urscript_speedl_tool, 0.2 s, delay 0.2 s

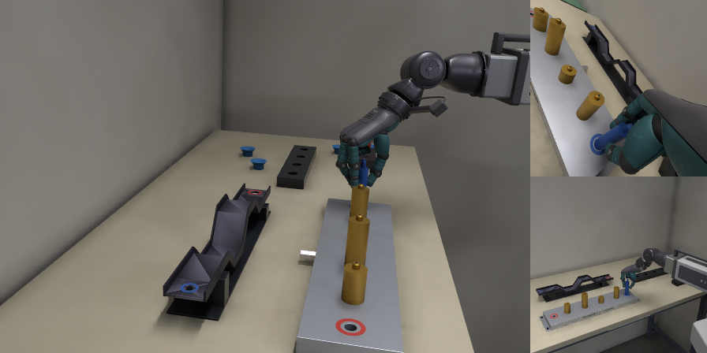R 190 314 947, -1 100 -2, -95 -2 -30, 18, tips 14 28 121, 23 62 123, 6 60 122, -8 29 64, -17 31 56. Base. Camera 1214, 1 32 95, 100 -4 0

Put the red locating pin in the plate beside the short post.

speedl(in_tool([-0.056, -0.033, -0.130, 0.00, 0.00, 0.00]), a=5)
rq_move(136)
set_thumb([0.002, -0.008, 0.002])
set_index([0.001, 0.013, 0.001])
set_middle([0.000, 0.021, 0.001])
set_ring([0.000, 0.000, 0.000])
set_little([-0.003, 0.002, 0.006])
set_base([0.000, 0.000, 0.00])
